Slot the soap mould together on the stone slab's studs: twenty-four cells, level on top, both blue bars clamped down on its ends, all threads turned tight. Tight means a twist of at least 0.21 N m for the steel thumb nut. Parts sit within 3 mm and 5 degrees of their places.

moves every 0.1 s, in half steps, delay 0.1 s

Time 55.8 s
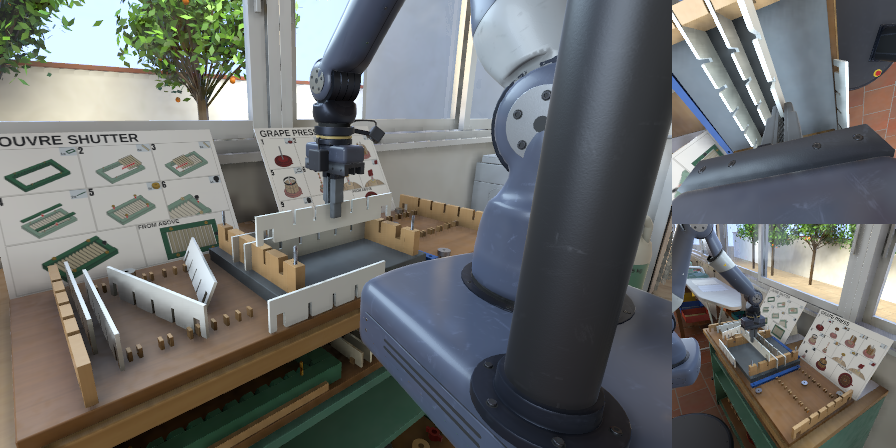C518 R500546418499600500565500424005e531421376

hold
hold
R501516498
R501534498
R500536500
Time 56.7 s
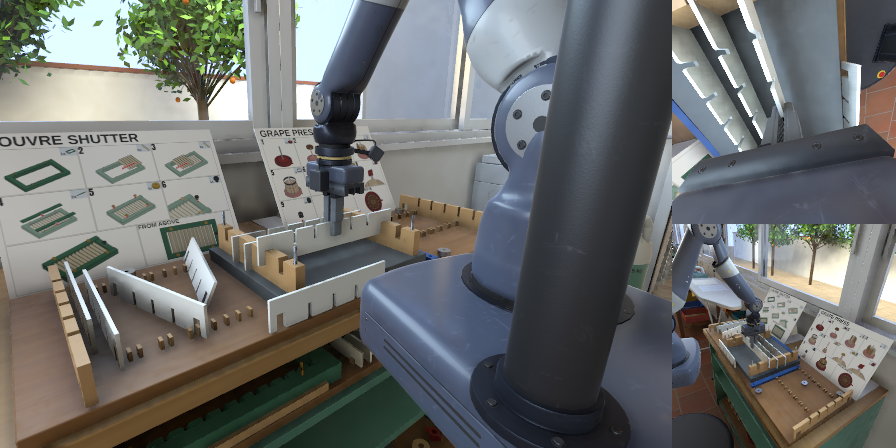C518 R500556419499600500565500424005e526425382

R501526498
R502520501
R502514501
hold
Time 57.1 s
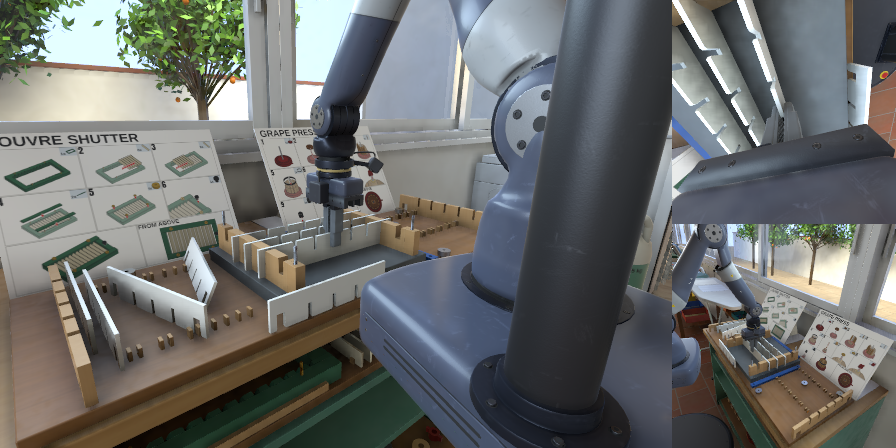C518 R500561419500600500565500424005e524428385

R501502498
hold
hold
R502498501
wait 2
R501500498
R501500498500500500510
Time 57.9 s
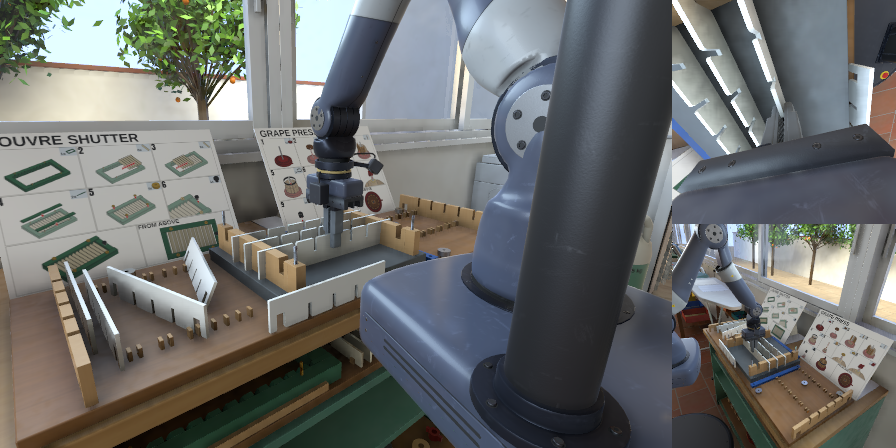C518 R500561419500600500565500424005e524428385

R501500498500500500509
hold
hold
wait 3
R503490499
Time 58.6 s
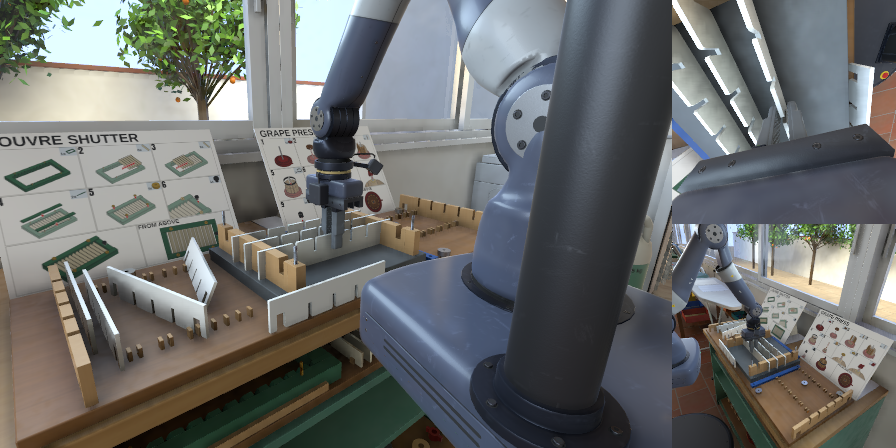C518 R500561419500600500565500424014e524428385

R503478499
R503460499
R502444501
R521450521500512500500
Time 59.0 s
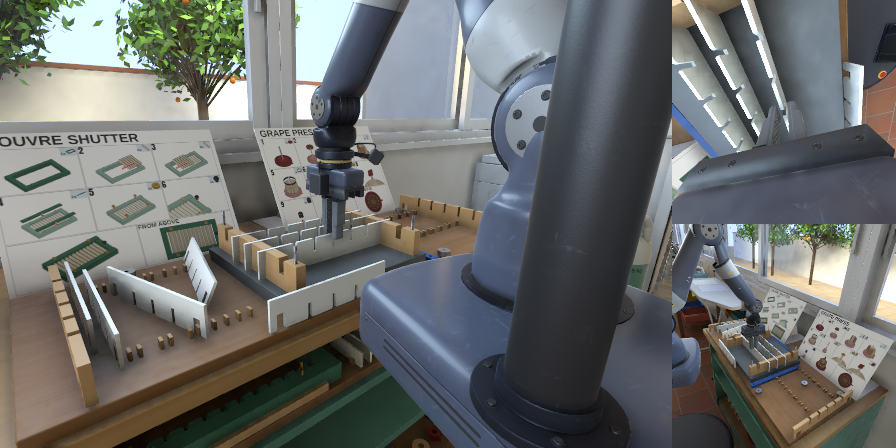C518 R500555419500600500565500424014e526425382

R548468551500528500500
R568486570498536499500
R572494576500540500508
R574498579500542500500
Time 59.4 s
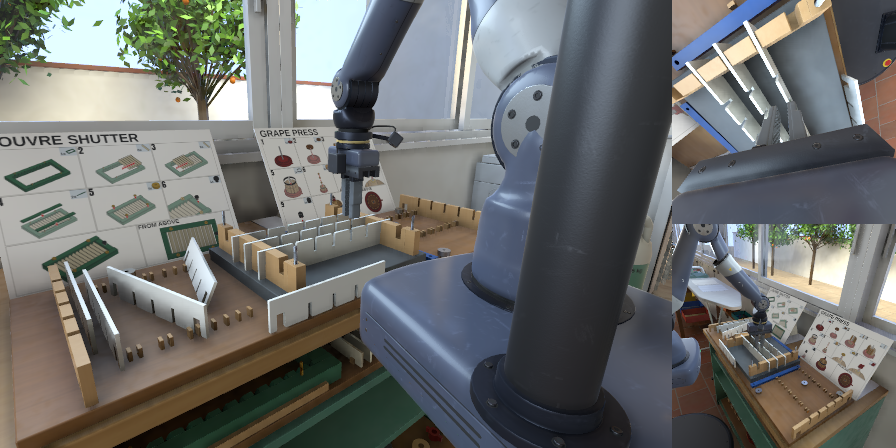C518 R511549430499600499548500412014e534423383

R576500580501542498500
R574500579501540498500
R574500579501540498500
R574500579501542498500
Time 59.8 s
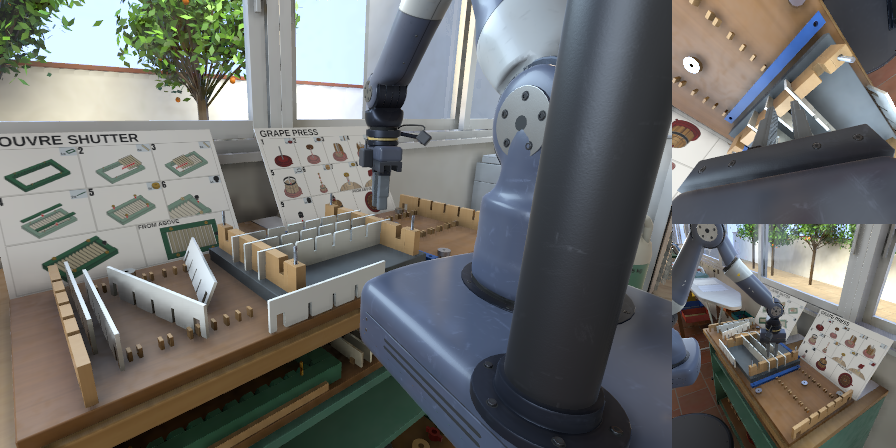C518 R529549450500600499514500401022e543428394

R574500579501542498500
R574500579502540501500
R574500579502540501500
R574500579501542498500
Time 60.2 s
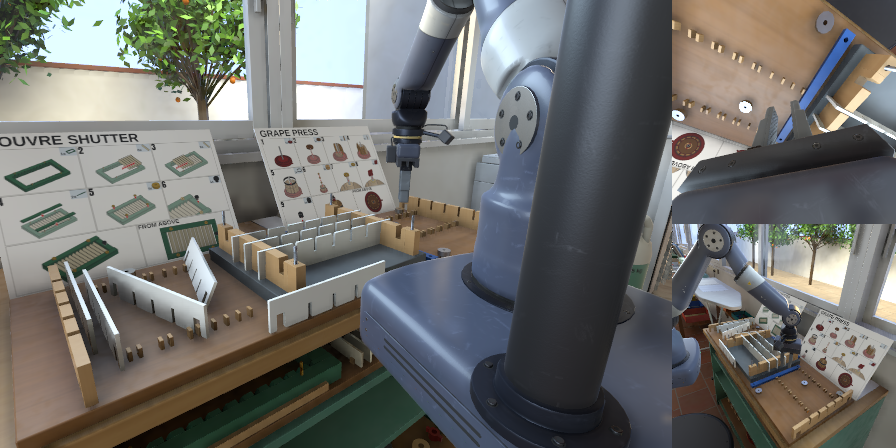C518 R543549465499600500487500401022e549433401

R576500580501542498500
R574500579501542498500
R576498580500542500500
R573498579502540501500
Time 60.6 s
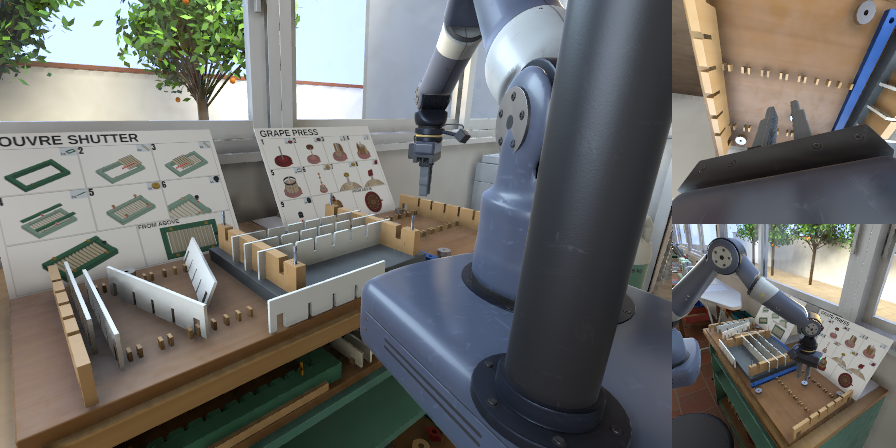C518 R562549485499600499453499412022e559445413

R574500579503540499500
R570510575501538498500
R564524570501536498500
R545536549503526499500
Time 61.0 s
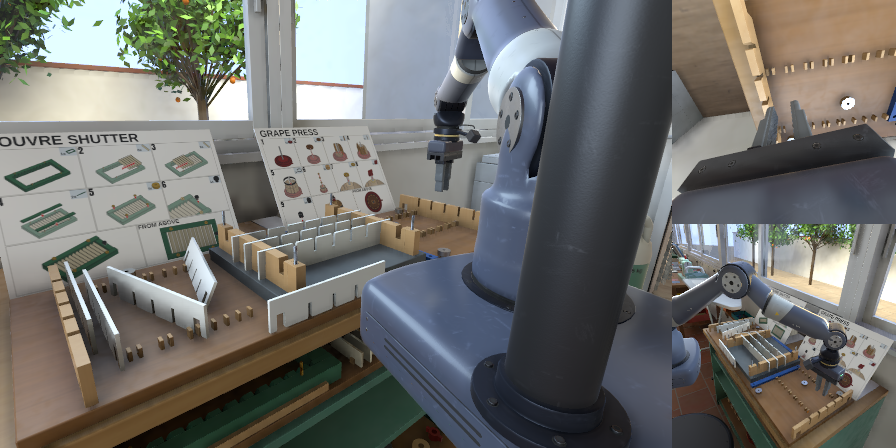C518 R576550500499600499432499427022e565457421

R522542522503512499500
R506530505
R500512500
hold
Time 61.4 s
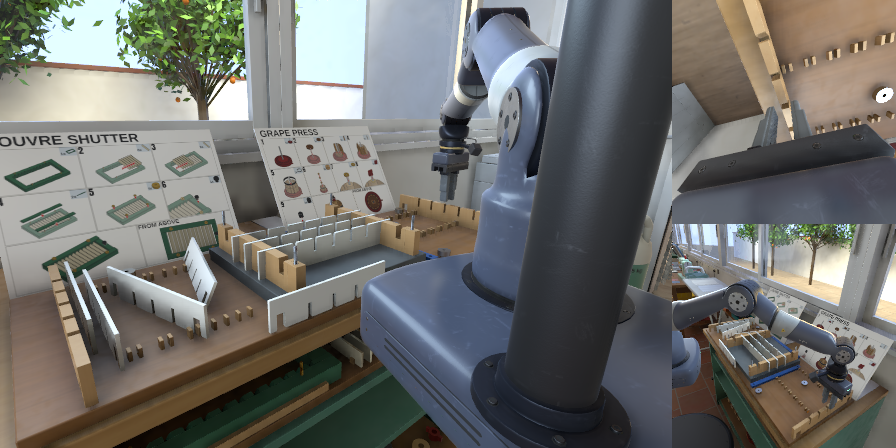C518 R580558505500600500425500433022e568469426

R498498499500500500500
hold
hold
hold
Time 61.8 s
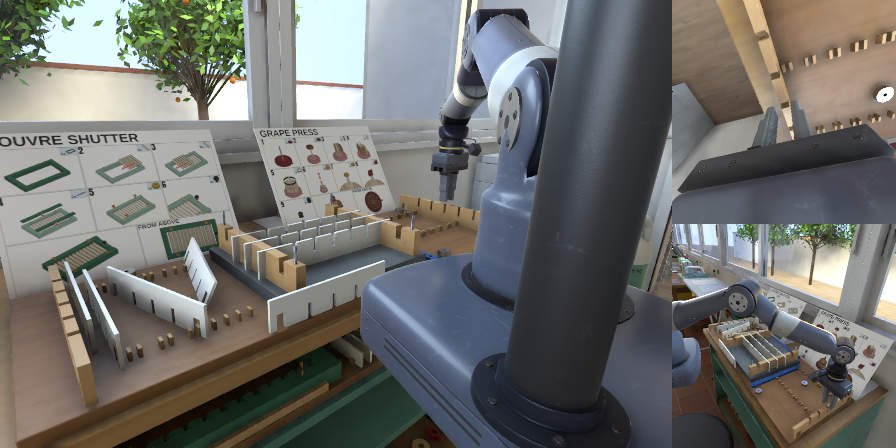C518 R580558505500600500425500433022e568470426

hold
hold
R500496496
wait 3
R499516497
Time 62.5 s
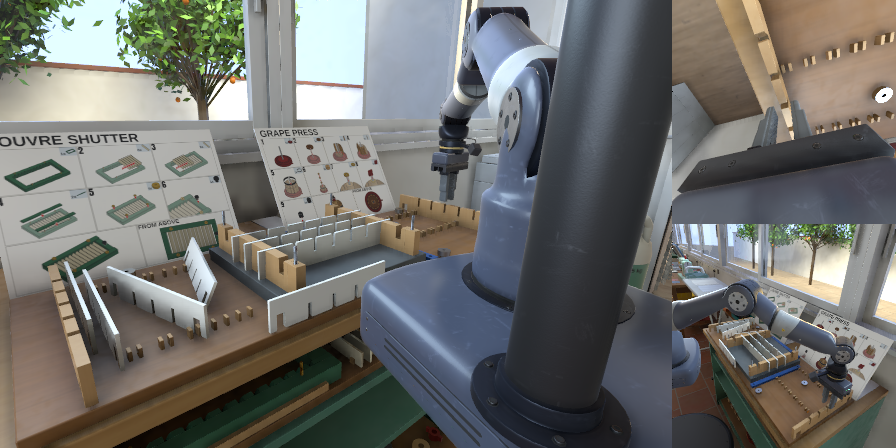C518 R580558504500600500425500433022e568469426

R500534496
R500544496
R501536498
R501520498
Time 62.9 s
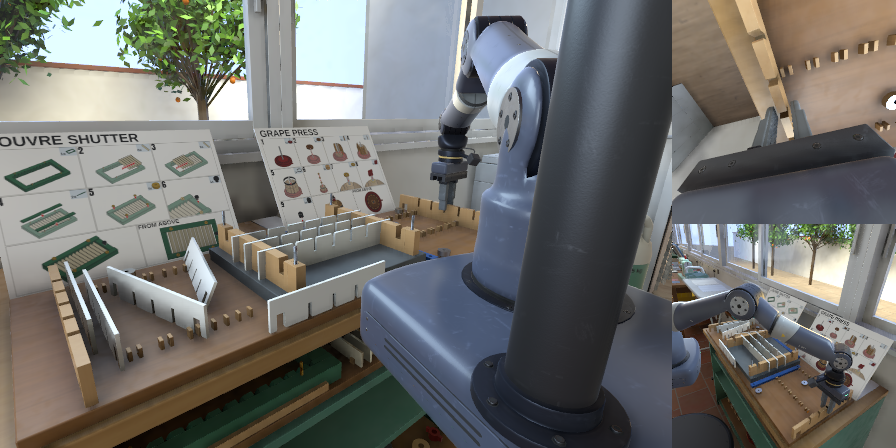C518 R580566504500600500425500433022e568473427

R501506498
hold
hold
R499498497502500501478
hold
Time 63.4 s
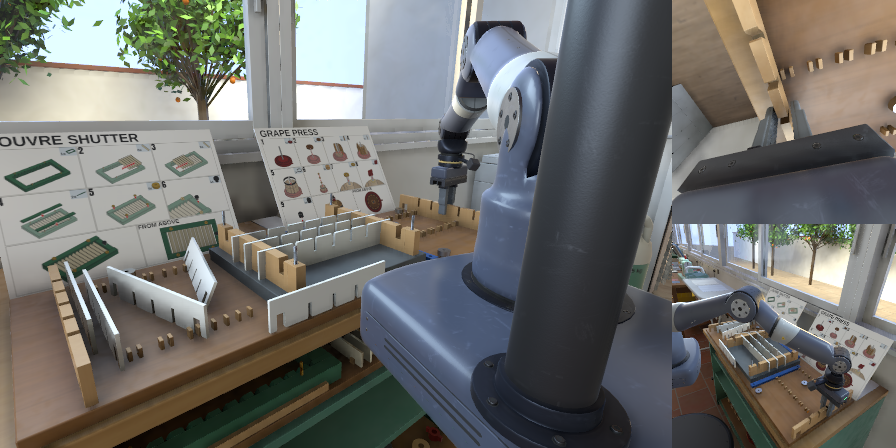C518 R580567504500600500425500433022e569474427

R501496498500500500500
hold
hold
hold
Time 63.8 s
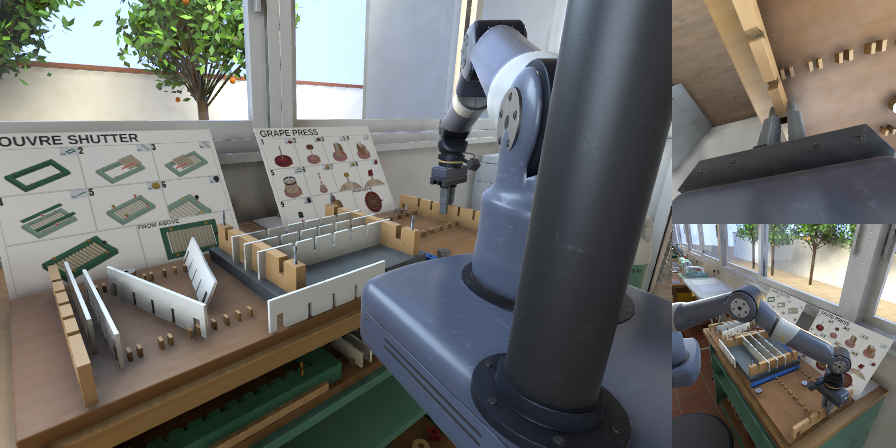C518 R580567504499600501425500433012e569473427

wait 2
R499466497
R499430497
R497404496
R492394494500496500500
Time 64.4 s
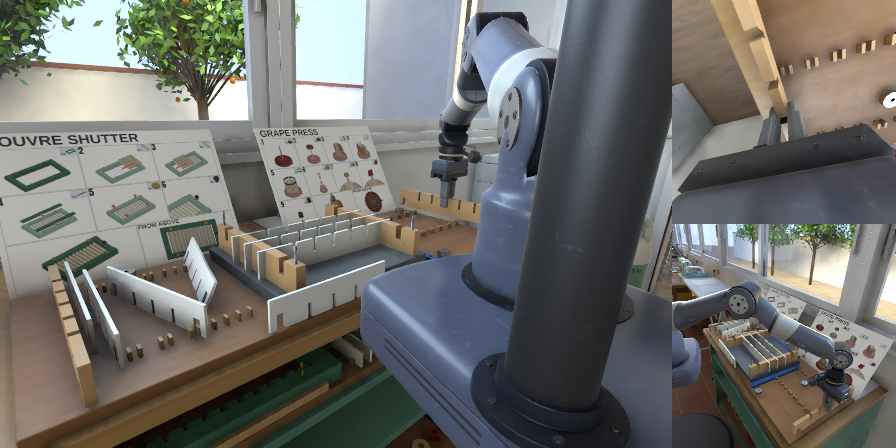C518 R580560504500600501425500433012e568469426

R469400482500486500500
R443418467500476500500
R423452453498468499500
R409478446498462499500
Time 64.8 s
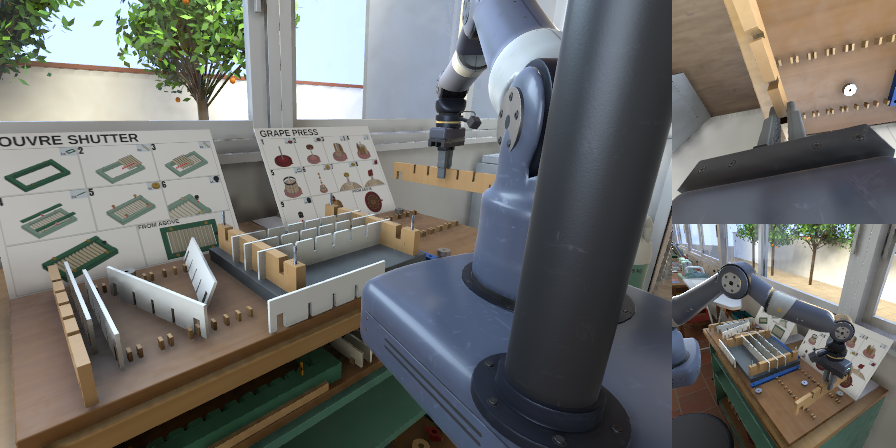C518 R571538499500600501435501424012e562451418

R402494442499458502500
R404496441499458502500
R404496441499458502500
R403496443500458500500
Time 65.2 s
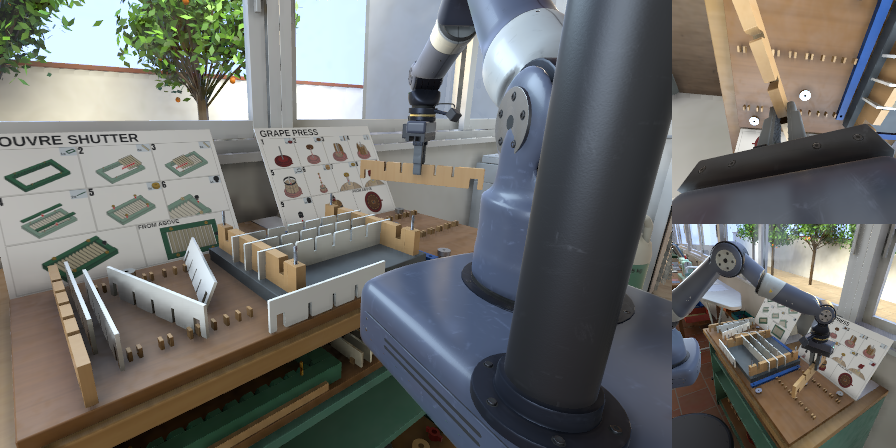C518 R553537489500600500458500409012e554443412

R403498443500458500500
R405498444499458502500
R404498441499458502500
R405498444500460500500
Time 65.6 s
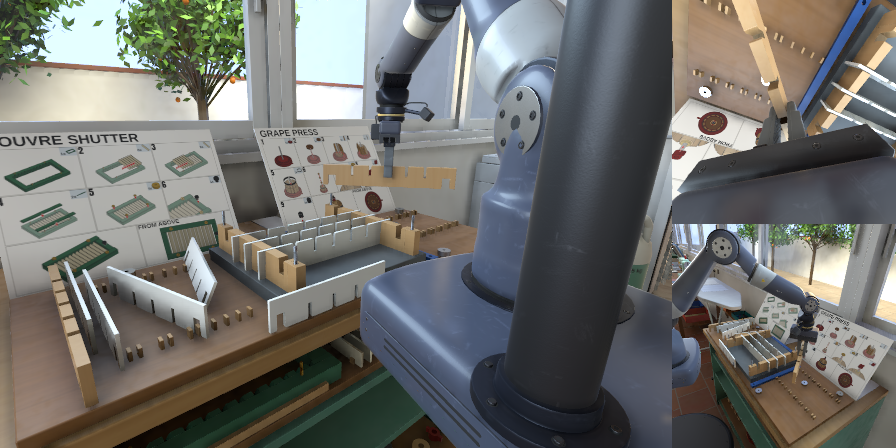C518 R531537477500600500489500401012e544436404

R403498443500458500500
R403498443499458502500
R405496444499460502500
R405496444500460500500
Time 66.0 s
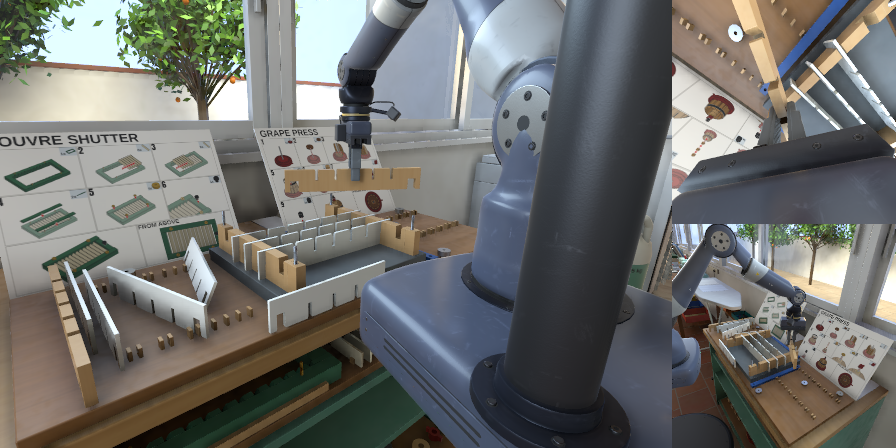C518 R507537463500600500524500403012e533432396

R403498443500458500500
R407500445499458502500
R411512449499462502500
R422526455500466500500
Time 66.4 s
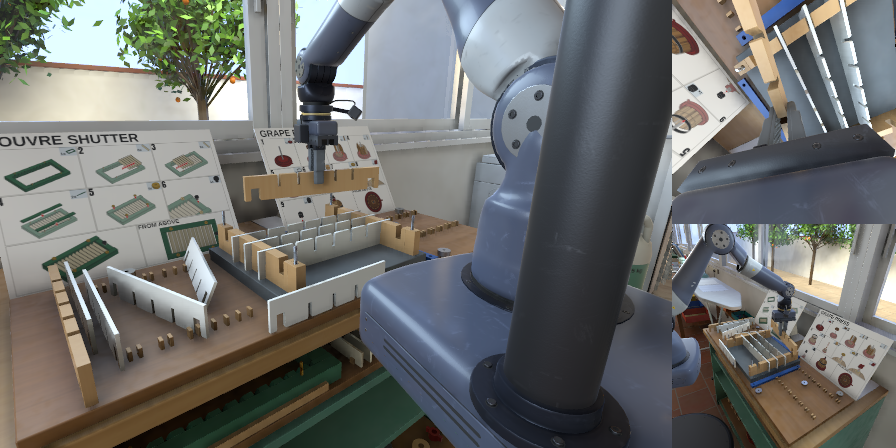C518 R486538451500600500554500416012e523433391

R453538470500478500500
R480540486499490502500
R497526496
hold
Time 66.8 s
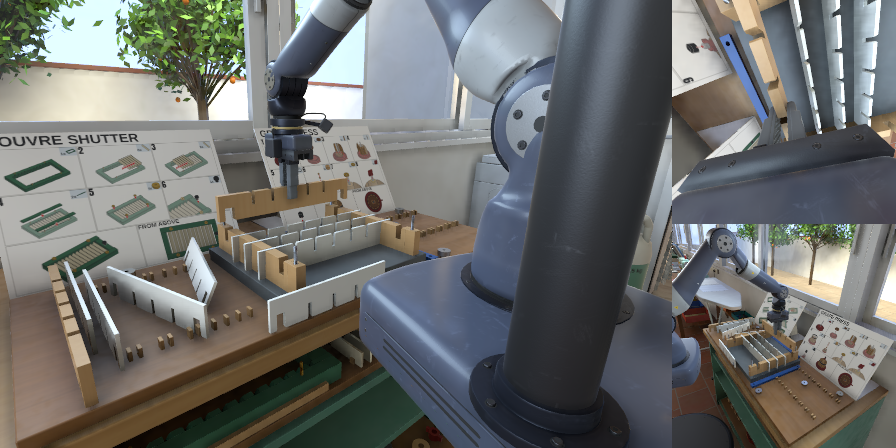C518 R476546446500600499565500424012e517436392

hold
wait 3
R504498500
hold
hold
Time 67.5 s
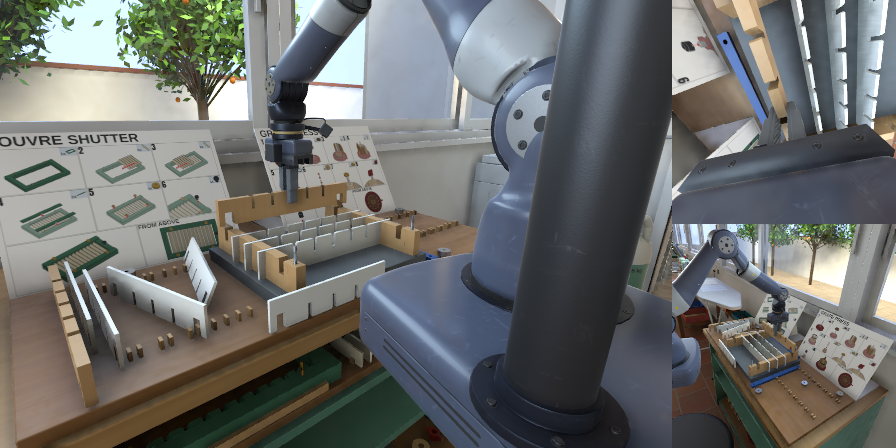C518 R477546446500600500565500424012e517436392

hold
R503514499
R504532500
R504536500
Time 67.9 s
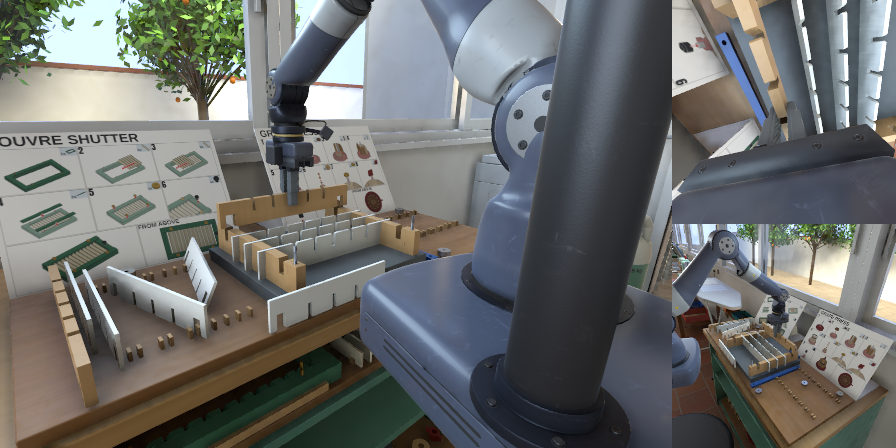C518 R477550446500600499565500424012e517438393

R502530501
R503524499
R503522499
R503524499
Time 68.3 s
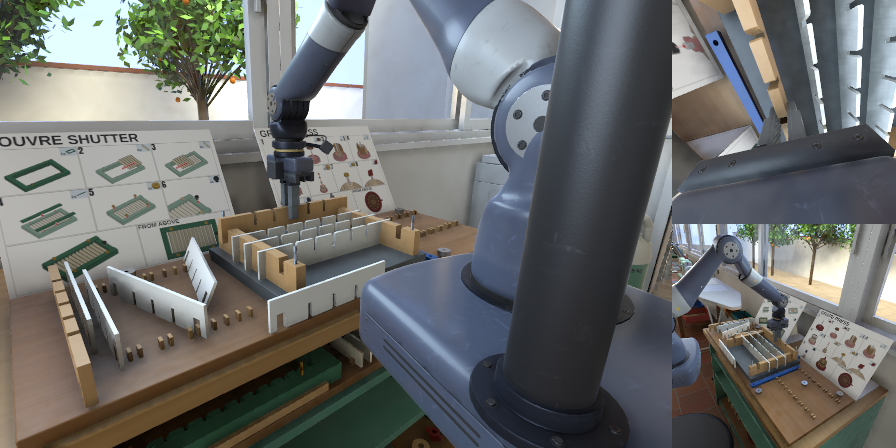C518 R477556446500600499565500424012e515440395

R503526499
R501522498
R503514499
R503506499
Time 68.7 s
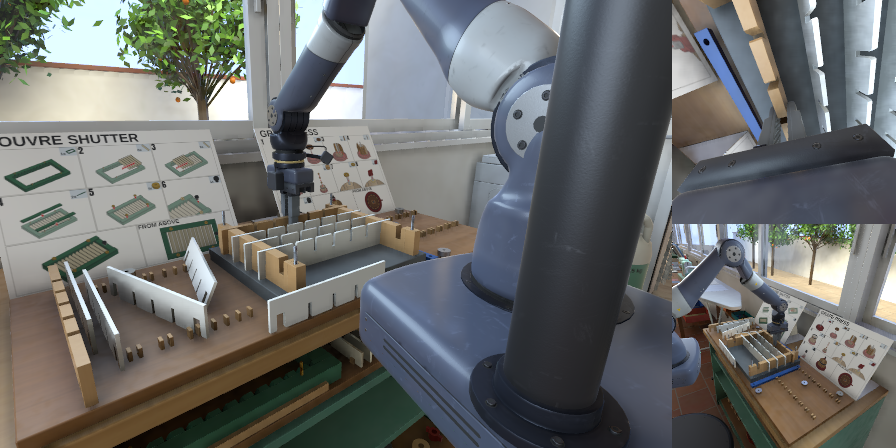C518 R477561446500600499565500424012e514443397

hold
hold
R502498501
hold
hold
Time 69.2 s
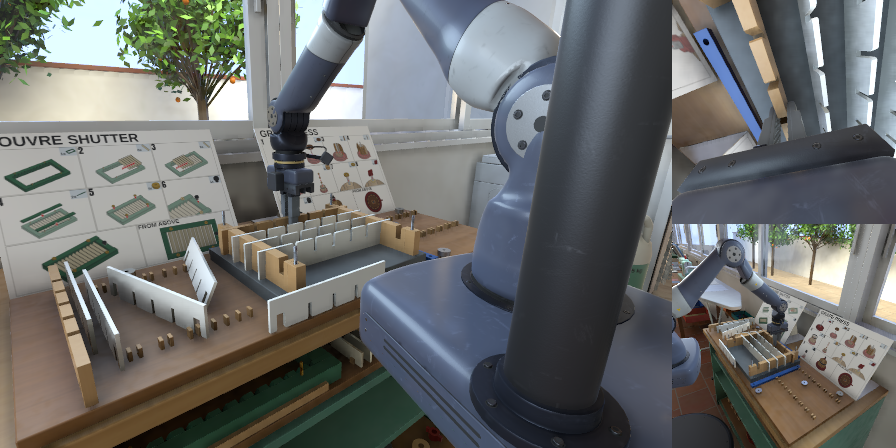C518 R477561446500600499565500424012e514443397

hold
R501498498500500500510
hold
hold
hold
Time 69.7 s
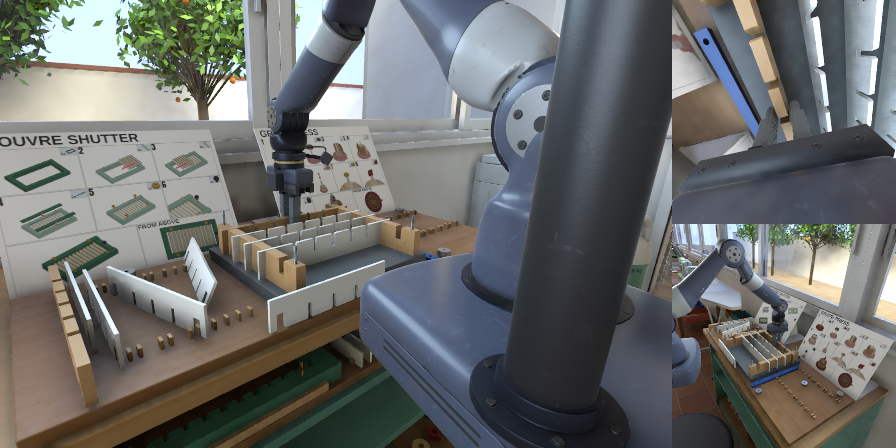C518 R477561446500600499565500424022e514443397

hold
R503500499
R503494499
R503484499
R503468499
R503450499
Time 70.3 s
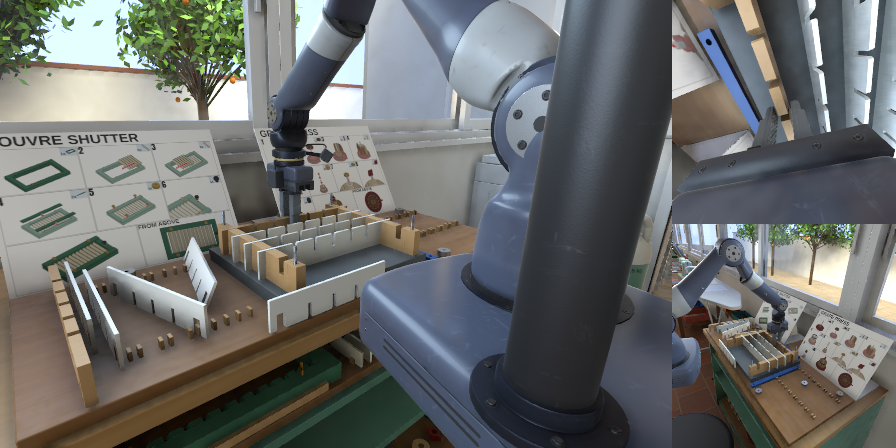C518 R477558446500600499565500424022e515442396

R496444485500494500500
R479458452500480500500
R463478421500466500500
R454490408500460500500
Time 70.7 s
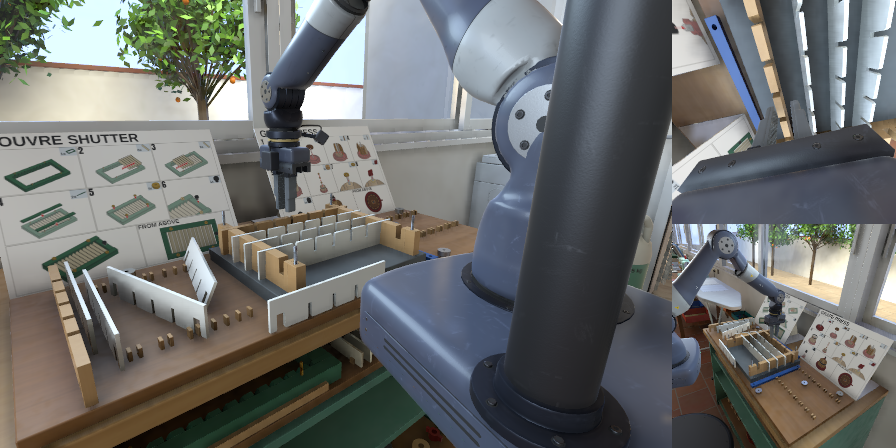C518 R472549437500600500575500434022e515435388

R454496408500458500500
R455498406500458500500
R454498403499458502500
R454500403499458502500
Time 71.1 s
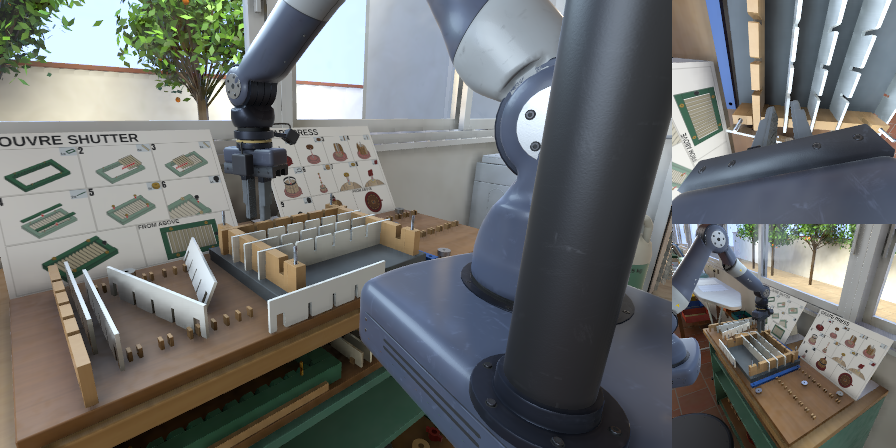C518 R463549419500600500590500457022e511432380

R453500405500458500500
R454498408500458500500
R455498406497458501500
R454498403497458501500
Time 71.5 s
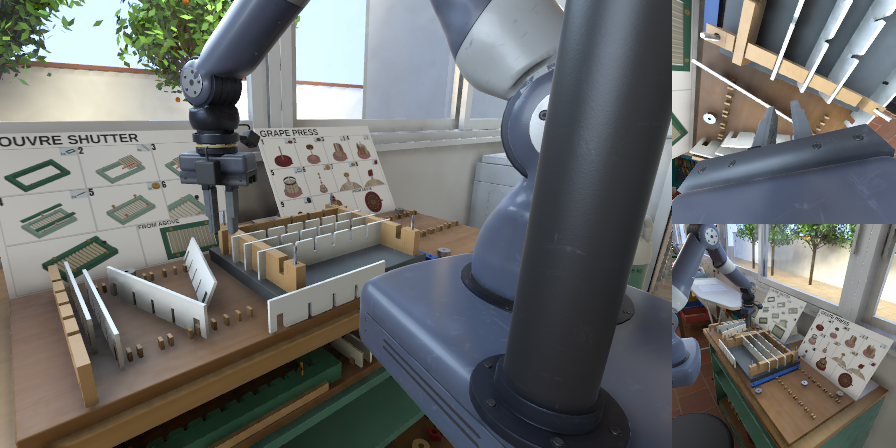C518 R451549395500600500600500492022e505431367

R455498406500460500500
R454498408500460500500
R454500408497458501500
R453500405497458501500
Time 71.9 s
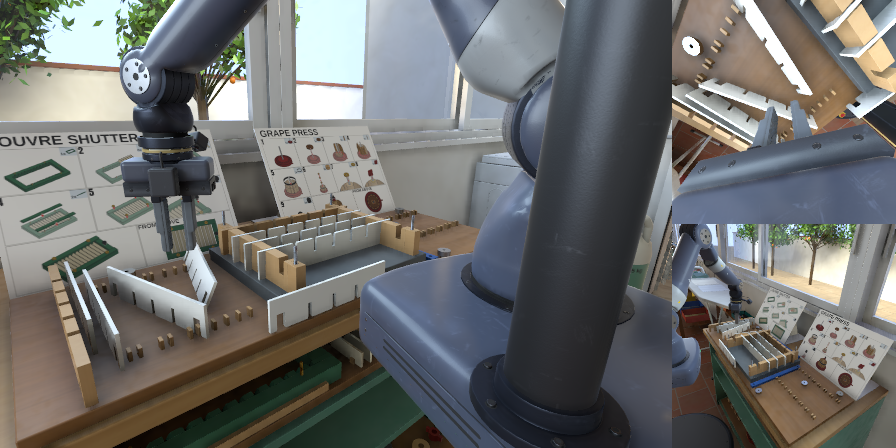C518 R441549377500600500598499519022e501431360

R453498405499458502500
R453498405500458500500
R456504409500458500500
R459520417499462502500
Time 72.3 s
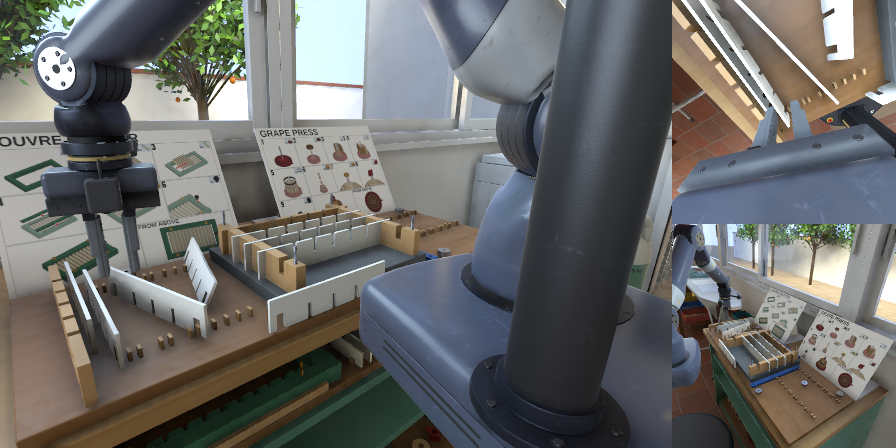C518 R430549354500600500585499553022e494435347

R468534435499472502500
R481540462497484501500
R494534486497494501500
R501520498500498500500
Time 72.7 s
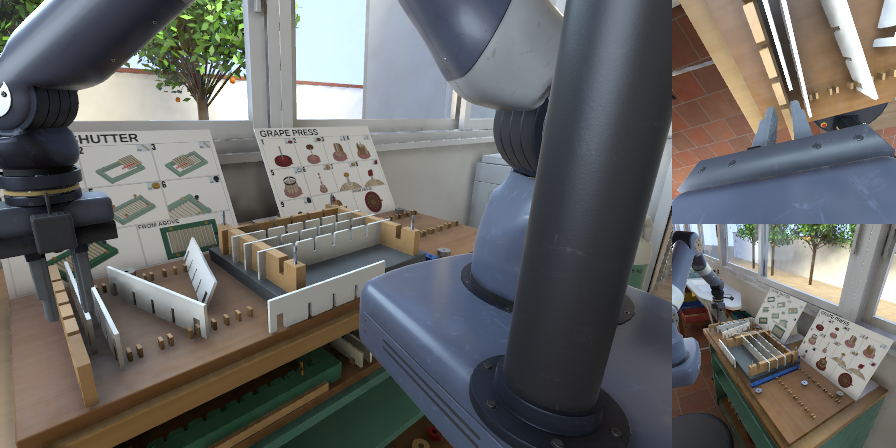C518 R425556345500600500577500564022e489440343

hold
hold
R501516498
R501534498
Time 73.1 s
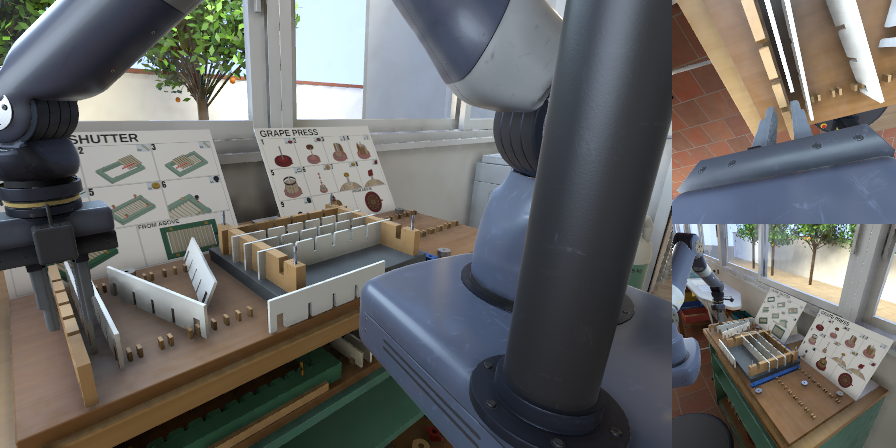C518 R425559344500600500576500565022e487443342

R500540500
R502536501
R502522501
hold
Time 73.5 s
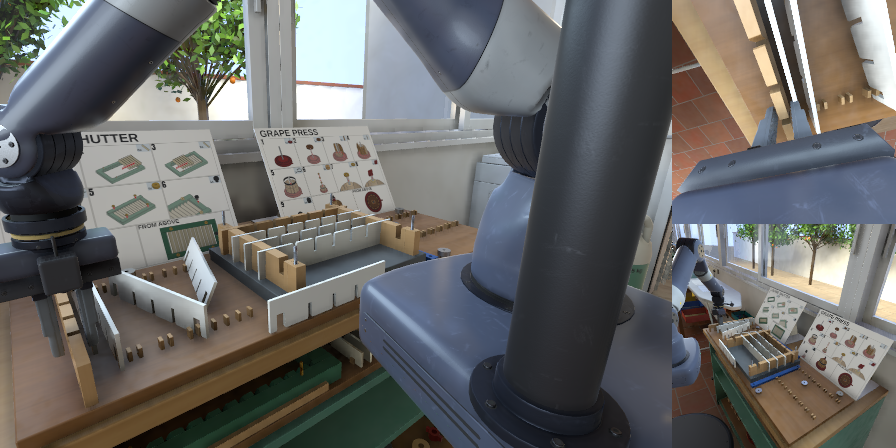C518 R424567344500600500576500565022e483447342

hold
R503498499500500500478
hold
hold
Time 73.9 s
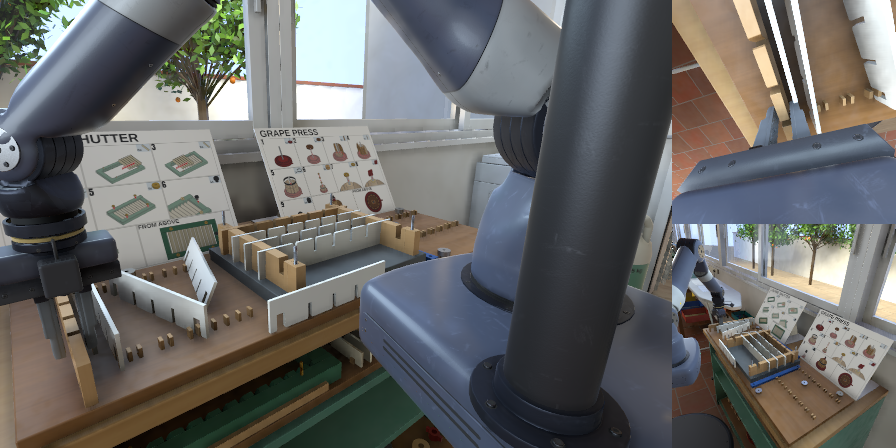C518 R424567344500600500576500565015e483447342

hold
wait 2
R502478501
R502454501
R502428501
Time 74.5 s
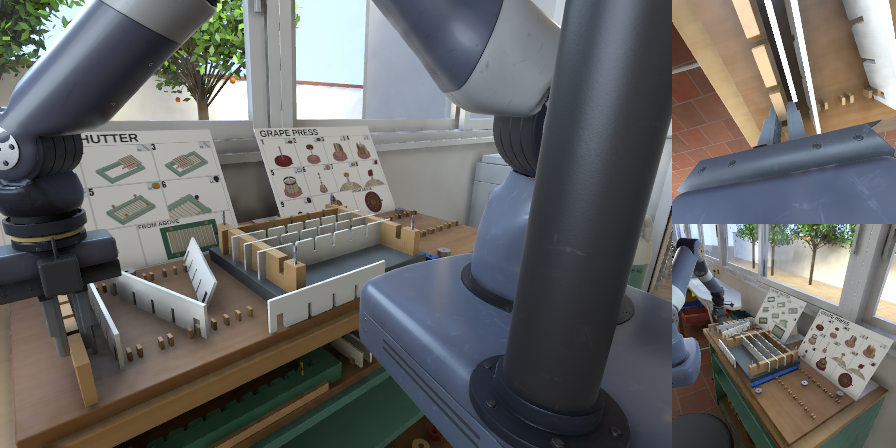C518 R424564344500600500576500565012e485444342

R504410502
R513400509500508500500
R528404521500518500500
R552432539500534500500
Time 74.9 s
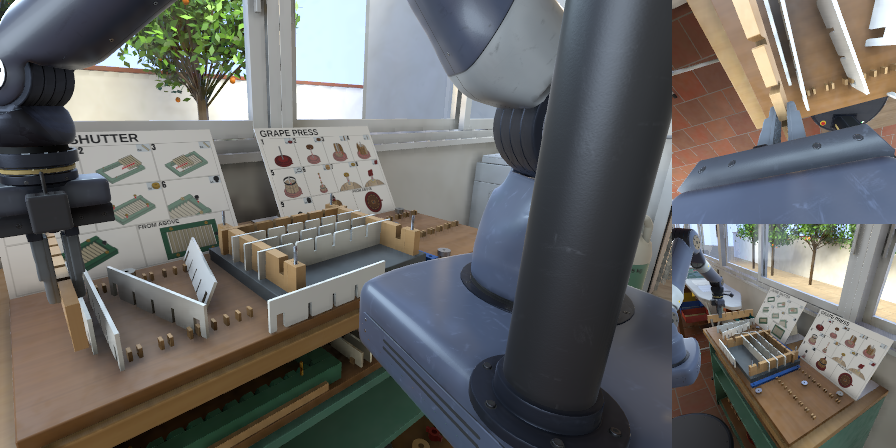C518 R425547345500600500578500563012e493436343

R573460556500548500500
R585482562500554500500
R587494563502556501500
R588498566502558501500
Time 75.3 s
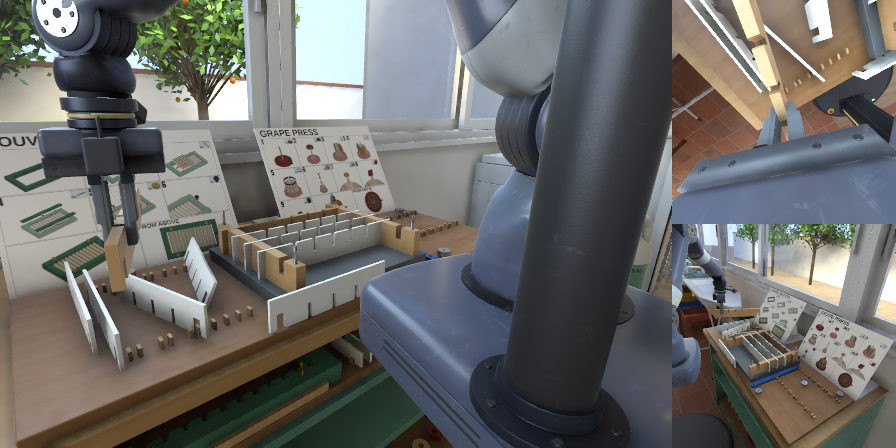C518 R442537357500600499596500530012e509424349

R586498565501556498500
R588498566501558498500
R587498563503556499500
R589498564502556501500
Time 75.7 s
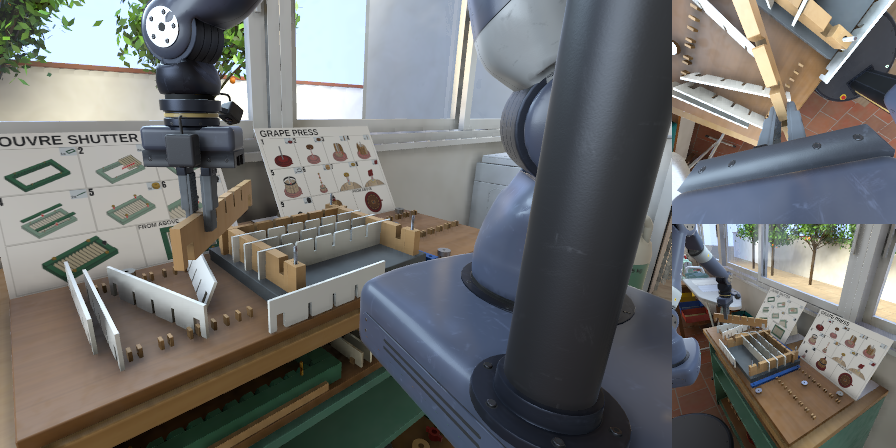C518 R458537370500600499600500491012e517420353

R587498563500556500500
R586498565501558498500
R584502564503556499500
R580514560503552499500
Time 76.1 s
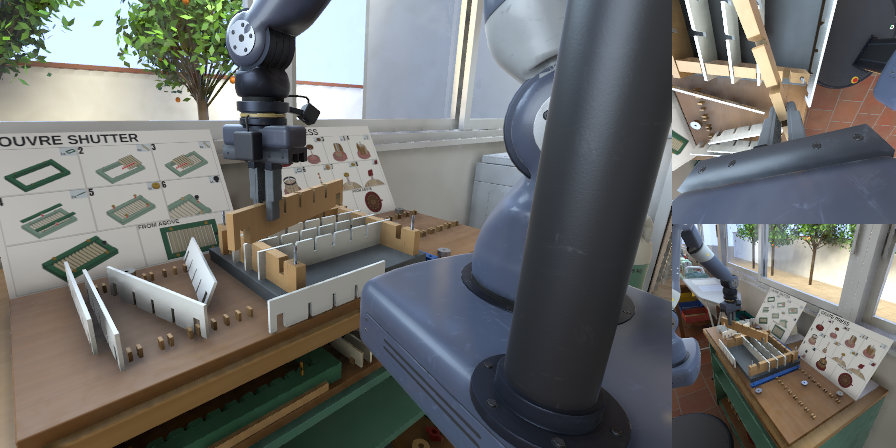C518 R477537384499600499586500450012e528416357

R570528553501546498500
R544538533501528498500
R521540515503512499500
R507526504
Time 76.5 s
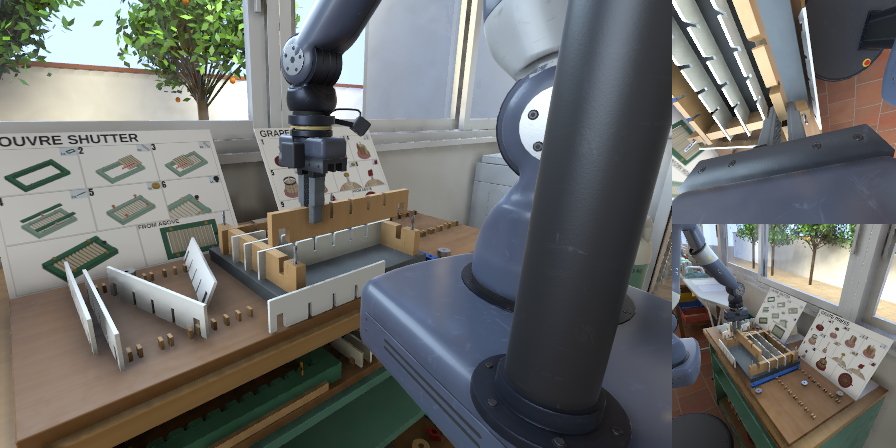C518 R492544395499600499565500424012e529417364

hold
hold
hold
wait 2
R499498502
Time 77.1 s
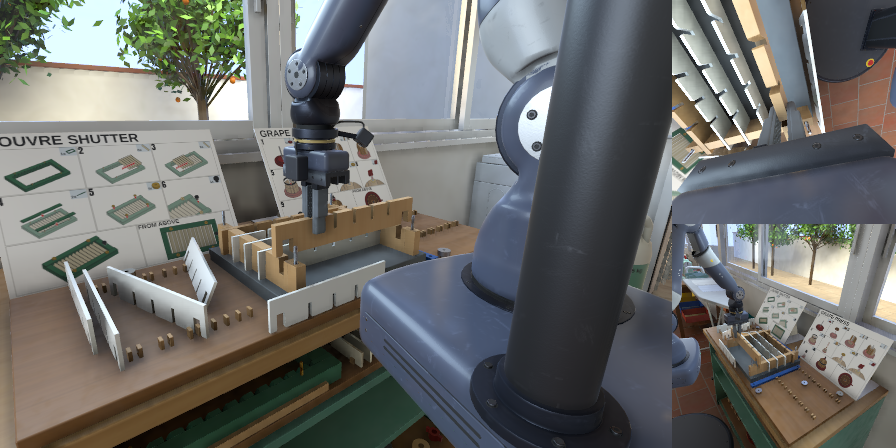C518 R492546395499600500565500424012e529417364

hold
R500500500
hold
hold
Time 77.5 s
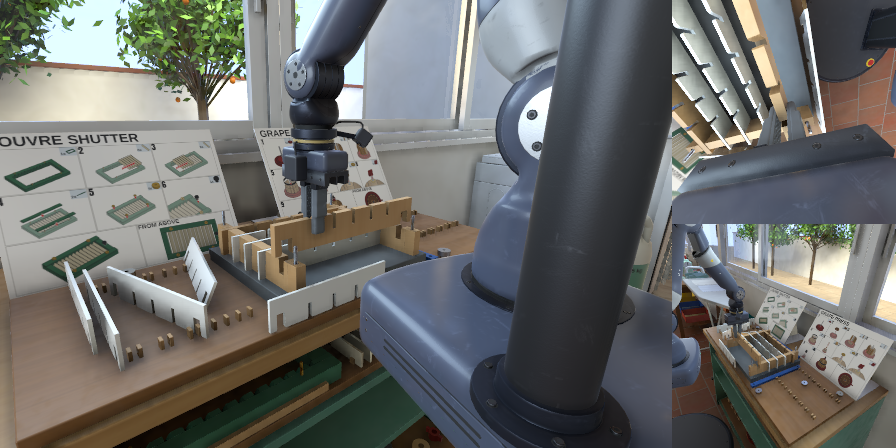C518 R491546395499600500565500424012e528417365

R503516499
R503532499
R503534499
R502528501
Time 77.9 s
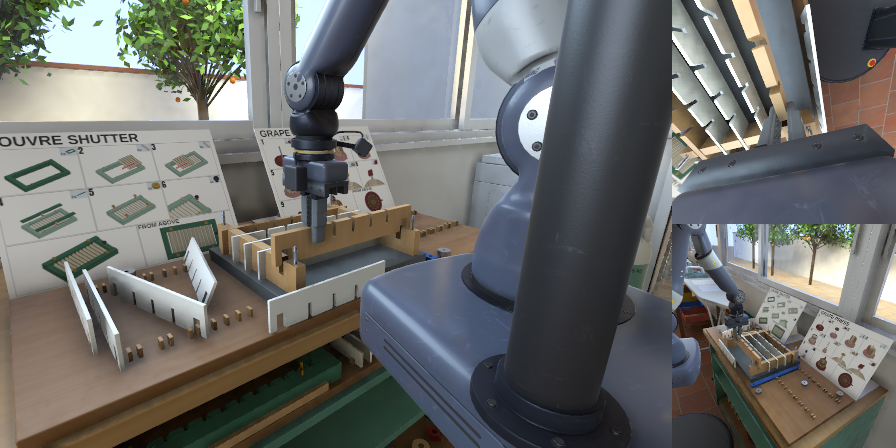C518 R492552395499600500565500424012e525420368

R502524501
R503522499
R503524499
R501526498
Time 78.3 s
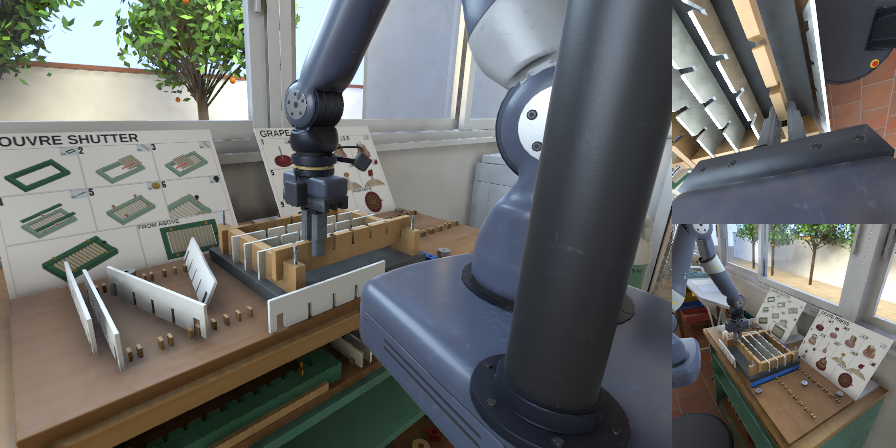C518 R492558395500600500565500424012e520423371

R501522498
R500514500
R502506501
hold
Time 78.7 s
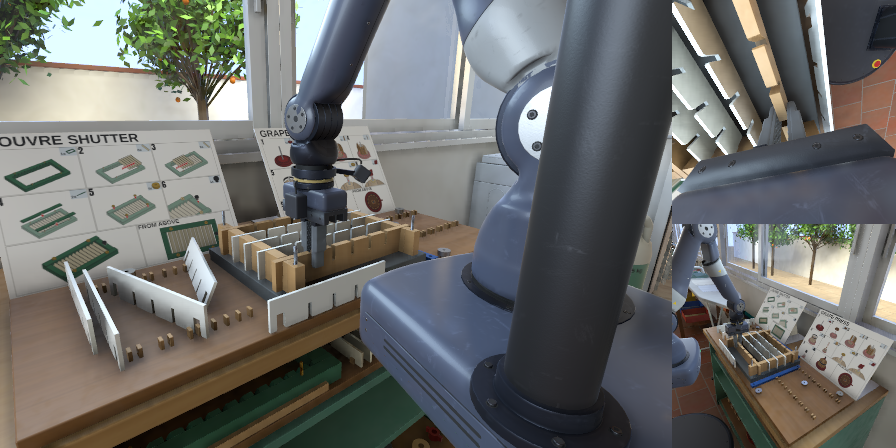C518 R491561395500600500565500424012e518425373

hold
R502498501
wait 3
R501500498500500500510
hold
hold
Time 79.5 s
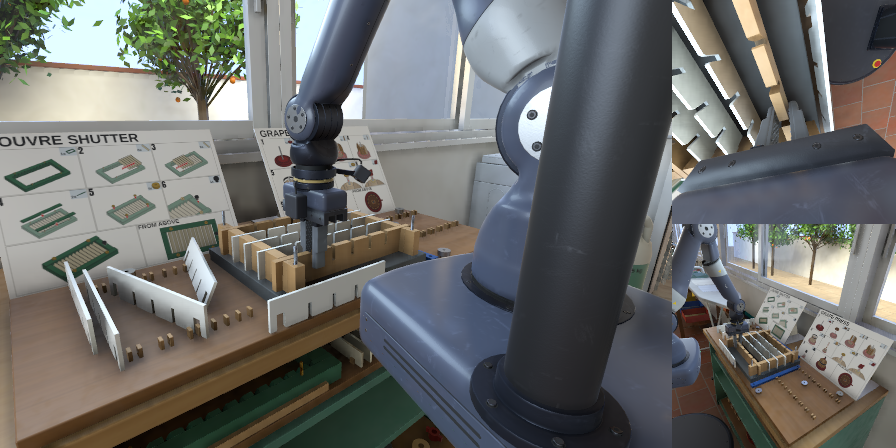C518 R491561395500600500565500424022e518425373

R502498501
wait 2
R503494499
R503484499
R503470499
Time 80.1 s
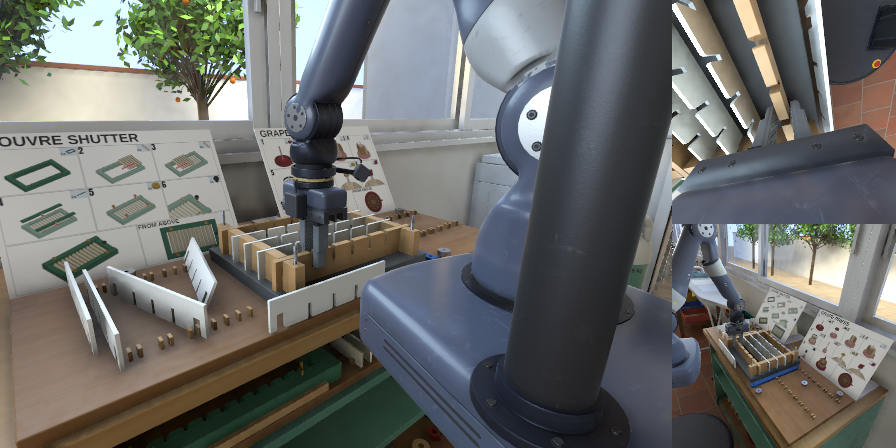C518 R492559395500600500565500424022e519424372

R502452501
R511448492
R535462470
R551486456
